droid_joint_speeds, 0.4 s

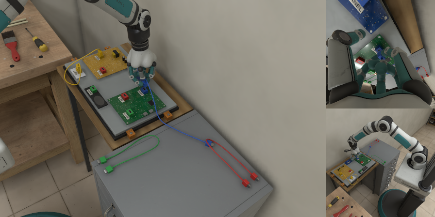R joints -6 56 78 -12 48 117, 688 31 78, -1 -16 -99, -21 -97 15, 55, tips 0 -65 147, 11 -1 145, -9 -15 107, 14 -19 84, -11 0 145. Torso joints 811. Base. Camera 124 -575 853, 50 44 -74, 71 -70 6

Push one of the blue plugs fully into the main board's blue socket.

[0.05, -0.03, 0.07, 0.15, -0.10, -0.18, 0.64, 0.000, 0.000, 0.000, 0.000, 0.000, 0.000, 0.000, 0.000, 0.000, 0.000, 0.000, 0.000, 0.000, 0.000, 0.000, 0.000, 0.000, 0.000, 0.000]
